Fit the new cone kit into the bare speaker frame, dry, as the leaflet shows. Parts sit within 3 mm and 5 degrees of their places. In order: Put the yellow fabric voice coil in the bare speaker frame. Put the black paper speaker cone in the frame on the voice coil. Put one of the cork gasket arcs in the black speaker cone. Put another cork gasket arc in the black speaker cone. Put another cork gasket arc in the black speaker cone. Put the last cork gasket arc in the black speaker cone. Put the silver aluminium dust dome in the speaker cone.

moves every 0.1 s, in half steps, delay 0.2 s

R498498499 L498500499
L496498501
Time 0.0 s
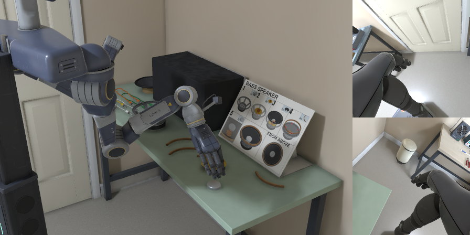C526 R527674534508599512547507412096t515488623i521606624m504606625r487607622l472604602e444665553 L414662672511599505592492461096t515512623i521394624m504394625r487393622l472396602e426638586

L494494508502506499500
L491486519508514500500e491516511
L486478531513522503500e482530517
L483468542517530508500e475536523
L482456549522540511500e468540528
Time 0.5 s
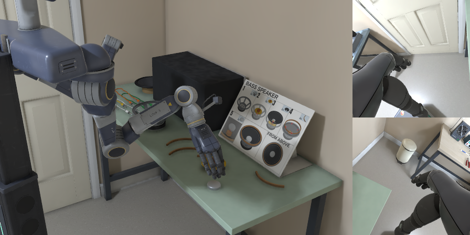C526 R527674534508599512547507412096t515488623i521606624m504606625r487607622l472604602e444665554 L413660675511599508589494454096t515512623i521394624m504394625r487393622l472396602e424641588

L483446550525548516500e459548530
L488438547529556523500e450554530
L498434538534564532500e442556529
L510434528534568540500e432558525
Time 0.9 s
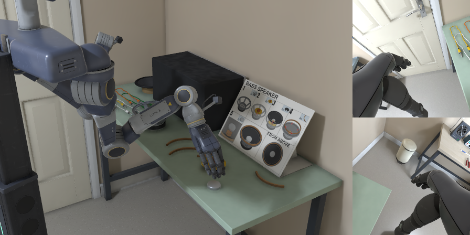C526 R526674534508599512547507412096t515488623i521606624m504606625r487607622l472604602e444665553 L409650687505597522568513428096t515512623i521394624m504394625r487393622l472396602e415652595

L523446516533566545500e422554526
L535472507530560541500e414552520
L544506500523556537500e410548513
L550536492515552533500e410542504
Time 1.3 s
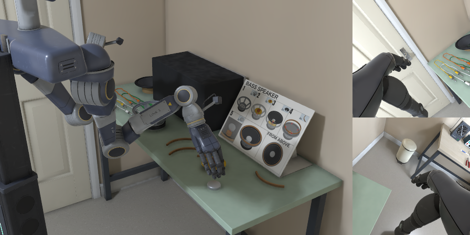C526 R526674534508599512547507412096t515488623i521606624m504606625r487607622l472604602e444665553 L413636694493588546517547413096t515512623i521394624m504394625r487393622l472396602e398664600

L548560480508546527500e412536496
L545574467500544523500e418528488
L540578458495540518500e426520481
L535578453492536515500e438514478
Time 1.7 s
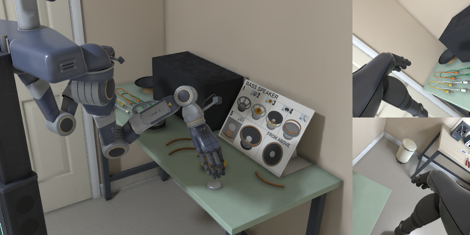C526 R526674534508599512547507412096t515488623i521606624m504606625r487607622l472604602e444665554 L424646691492581557471553420096t515512623i521394624m504394625r487393622l472396602e379672599

L528574453490530509500e449510475
L521564457489524505500e461506478
L513548465490518503500e472504483
L508532475494510502500e484502488
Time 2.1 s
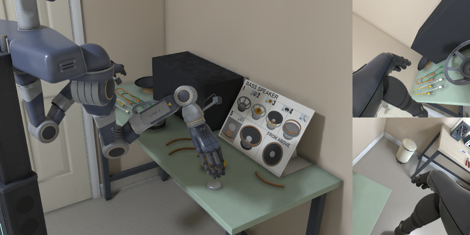C526 R526674534508599512547507412096t515488623i521606624m504606625r487607622l472604602e444665554 L432663681498584553446544428096t515512623i521394624m504394625r487393622l472396602e367674593

L503514487496504501500
hold
L498498499
hold
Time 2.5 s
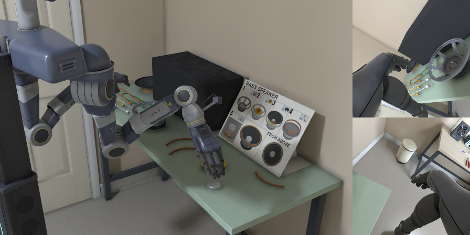C526 R526674534508599512547507412096t515488623i521606624m504606625r487607622l472604602e444665554 L434669677500587550441540430096t515512623i521394624m504394625r487393622l472396602e365675592

hold
hold
hold
L498498499
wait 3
Rr500499500
Ri501500500m501500500r500482501l500495503
Ri502500500r501452490l503467506
Ri502500500m502500500r502438461l507440489
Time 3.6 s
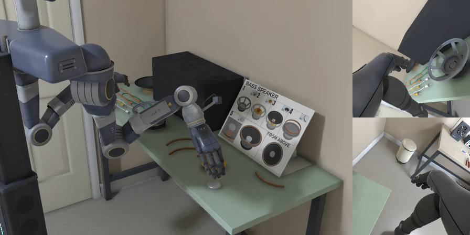C526 R526674534508599512547507412096t515488623i521606624m504606625r487602622l472603603e444665554 L433669677500587550441540430096t515512623i521394624m504394625r487393622l472396602e365675592

Rr502457449l507443460
Rr501483462l502472455
Rr501498481
Rl500501489
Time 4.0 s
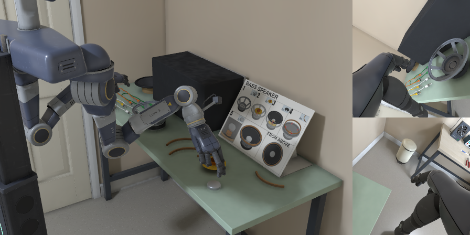C526 R526674534508599512547507412096t515488623i523606624m506606625r490540574l478537571e444665554 L433669677500587550441540430096t515512623i521394624m504394625r487393622l472396602e365675592

Rr500500496l501500496 L497496497
L497478497
L499456498
L500438500
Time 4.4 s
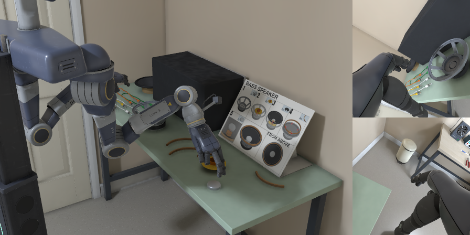C526 R526674534508599512547507412096t515488623i523606624m506606625r490540567l479539560e444665554 L433667676500587550441540430096t515512623i521394624m504394625r487393622l472396602e365674592

L499430498
L499430498
L499436498
L498446499
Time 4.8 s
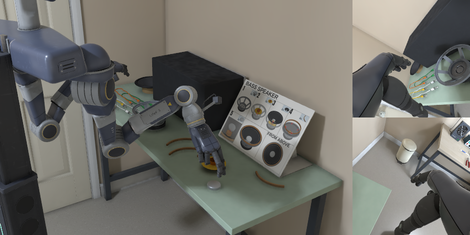C526 R526674534508599512547507412096t515488623i523606624m506606625r490540567l479539560e444665554 L433653676500587550441540430096t515512623i521394624m504394625r487393622l472396602e373673600

L498460499
L498478499
L498492499
hold
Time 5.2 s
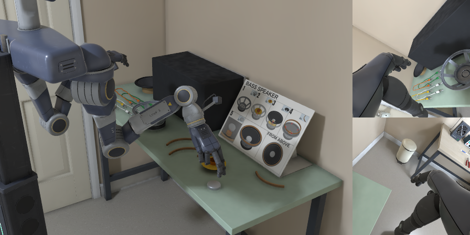C526 R526674534508599512547507412096t515488623i523606624m506606625r490540567l479539560e444665554 L433644676500587550441540430096t515512623i521394624m504394625r487393622l472396602e378671606

hold
hold
B502503499
B506507497
B510513495
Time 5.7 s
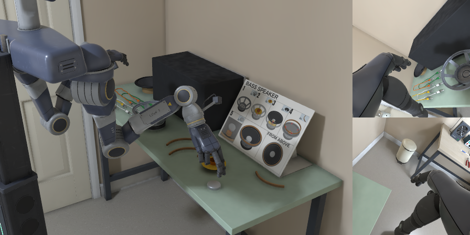C526 R526674534508599512547507412096t515488623i523606624m506606625r490540567l479539560e444665554 L433644676500587550441540430096t515512623i521394624m504394625r487393622l472396602e378670606

B515519494
B519525492
B523530490
B527534488
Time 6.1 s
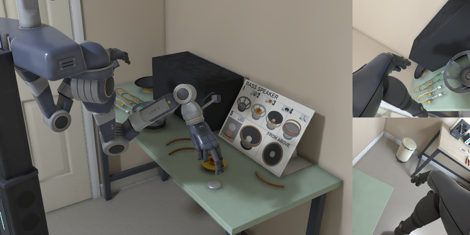C526 R525674541508599512545507411096t515488623i523606624m506606625r490540567l479539560e443665563 L435644685501587550439540431096t515512623i521394624m504394625r487393622l472396602e378670616

B530538486
B533542485
B536546484
B539548483
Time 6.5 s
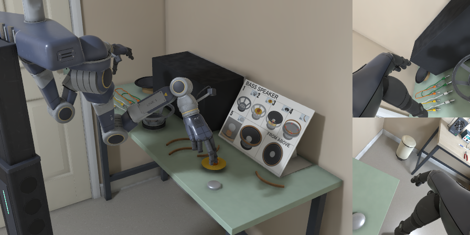C526 R521674556509599512541507409096t515488623i523606624m506606625r490540567l479539560e440665582 L437644705503587550436540434096t515512623i521394624m504394625r487393622l472396602e378670638

B540551482
B542553481
B543554481
B543554481
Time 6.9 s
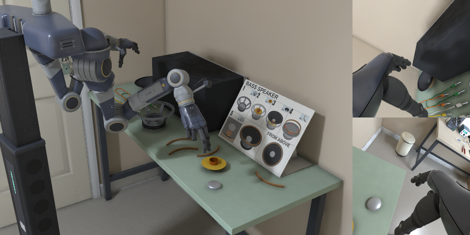C526 R518674578510599511536507407096t515488623i523606624m506606625r490540567l479539560e439665607 L442644730506587549433540438096t515512623i521394624m504394625r487393622l472396602e380670667

B543555481
B543554481
B542553481
B541551481
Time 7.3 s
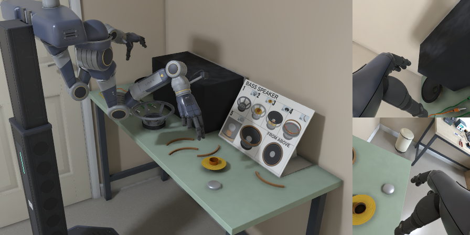C526 R516674601510599511530507405096t515488623i523606624m506606625r490540567l479539560e438665635 L449644758509587549429540442096t515512623i521394624m504394625r487393622l472396602e383670698

B539549482
B537547484
B534544485
B531539486
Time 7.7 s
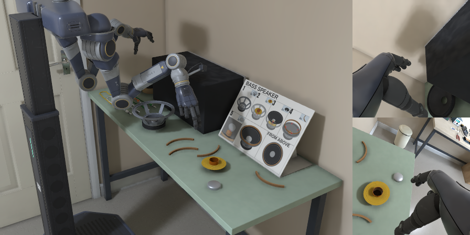C526 R515674622511599510525507403096t515488623i523606624m506606625r490540567l479539560e439665660 L457644782512587548426540446096t515512623i521394624m504394625r487393622l472396602e388670726

B528535488
B524531489
B520526491
B516520493
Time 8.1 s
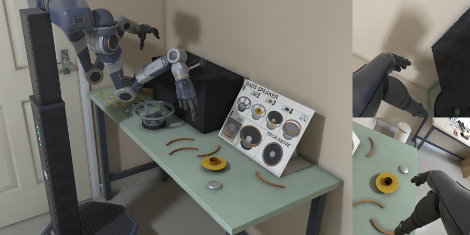C526 R515674637511599509521507403096t515488623i523606624m506606625r490540567l479539560e441665678 L464644800514587548424540449096t515512623i521394624m504394625r487393622l472396602e392670746

B512515495
B507510496
B503504498
hold
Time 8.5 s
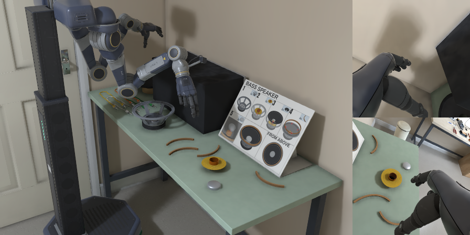C526 R515674644511599509519507402096t515488623i523606624m506606625r490540567l479539560e442665686 L467644808515587547423540450096t515512623i521394624m504394625r487393622l472396602e394670755

hold
hold
hold
hold
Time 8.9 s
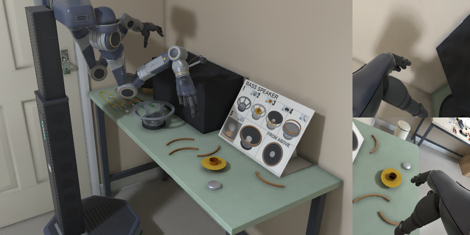C526 R515674643511599509519507402096t515488623i523606624m506606625r490540567l479539560e442665686 L467644806515587548423540450096t515512623i521394624m504394625r487393622l472396602e394670755

hold
hold
hold
R498500499
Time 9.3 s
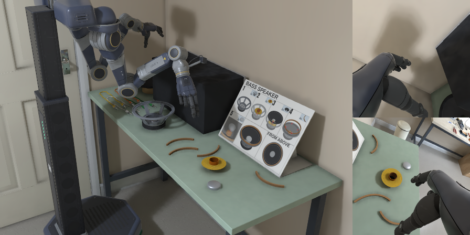C526 R515674644511599509519507402096t515488623i523606624m506606625r490540567l479539560e442665686 L467644807515587547423540450096t515512623i521394624m504394625r487393622l472396602e394670755

R499500498500498500500t500503501i500494501m500497500
R504508493496486501500t500511501i500485501m500488500
R508516485490472503500t500512501i501486501m500488500
R511520480488466503500t500513500i501489500m500488500
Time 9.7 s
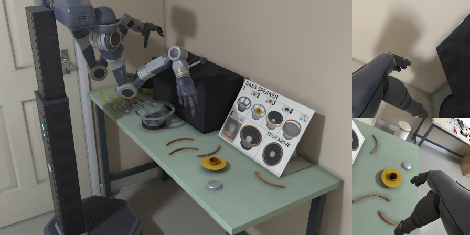C526 R516675643511599509524506403093t515492624i523598626m506602625r490540567l479539560e441666685 L467644807515587547423540450096t515512623i521394624m504394625r487393622l472396602e394670755

R511520480490464503500t500511500i500489500m500488500
R511520480490464503500t500513500i500491500m500488500
R511520480488464501500t500507500i500496500m500495500
R512522482488464501500t500504500i500498500m500495500
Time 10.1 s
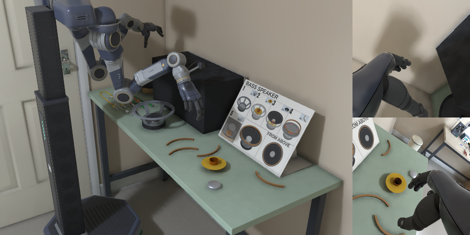C526 R518679638506600503549499413061t515508624i524583626m506585625r490540567l479539560e437670677 L467644807515587547423540450096t515512623i521394624m504394625r487393622l472396602e394670755

R512520482490464503500t500502500i500498500m500498500r500501499l500500499
R511520480490466503500t500513499i499492499m500493499r500501498l500500498
R511520480490466503500t500502500i500498500m500498500r500500499l500500499
R510522483490464503500t500498500i500502500
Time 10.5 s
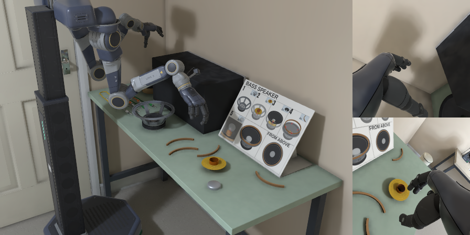C526 R522684634504600496571494430050t515515624i524579625m506580625r490540566l478539559e433672670 L467644807515587547423540450096t515512623i521394624m504394625r487393622l472396602e394670755

R510522483488464503500m500502500r500500501l501500501
R512520482488464501500
R512520482490464501500
R509520481490466503500
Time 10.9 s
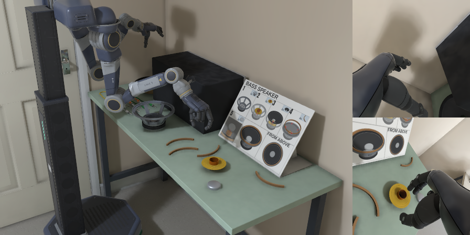C526 R524689630504599488588491453052t515513624i524580625m506580625r490540566l479539560e430674664 L467644807515587547423540450096t515512623i521394624m504394625r487393622l472396602e394670755

R509520481488466503500
R510520483488464503500
R510522483490464503500
R512520482490464501500
